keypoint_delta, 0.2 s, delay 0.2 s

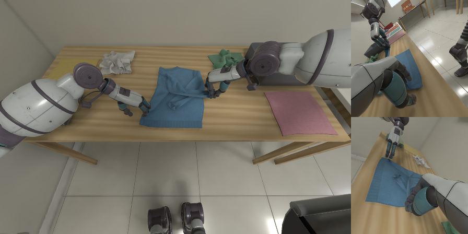R 179 495 414, 0 100 0, -87 0 49, 0, tips 20 48 154, 29 59 154, 6 63 155. L -186 544 337, 0 100 0, -100 0 -5, 44, tips 21 -26 153, 29 -90 154, 6 -90 155. Base. Head -6 60. Camera 1382, 0 86 50, 100 0 0

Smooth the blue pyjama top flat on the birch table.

R500500500504500498496500502t505532486i500482492m501491495 L499516499522503501513495500t500500500i500500500m500500500 B500500500
